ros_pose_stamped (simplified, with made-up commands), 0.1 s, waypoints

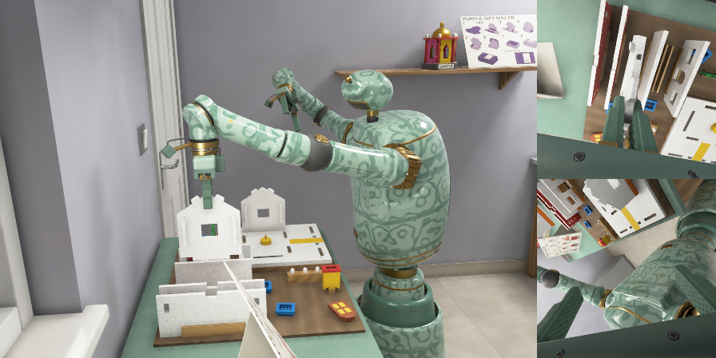R 344 -257 1188, -8 75 -66, -42 -63 -66, 110. L 626 431 1110, 0 2 -100, 0 -100 -2, 7. Base. Camera 549 1535 1479, -6 -96 -28, -100 7 -3
right_pose: {position: {x: 0.3442, y: -0.2566, z: 1.1882}, orientation: {x: -0.893, y: 0.180, z: 0.123, w: 0.393}}
right_gripper: {position: 0.1100}
left_pose: {position: {x: 0.6265, y: 0.4308, z: 1.1096}, orientation: {x: -1.000, y: 0.001, z: -0.001, w: 0.010}}
left_gripper: {position: 0.0074}
base: {forward: 0.0000, left: 0.0000, turn_left: 0.000}

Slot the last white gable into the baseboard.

right_pose: {position: {x: 0.3442, y: -0.2517, z: 1.1889}, orientation: {x: -0.894, y: 0.180, z: 0.123, w: 0.391}}
left_pose: {position: {x: 0.6267, y: 0.4364, z: 1.1059}, orientation: {x: -1.000, y: 0.001, z: -0.002, w: 0.007}}
left_gripper: {position: 0.0073}
base: {forward: 0.0014, left: 0.0529, turn_left: 0.001}
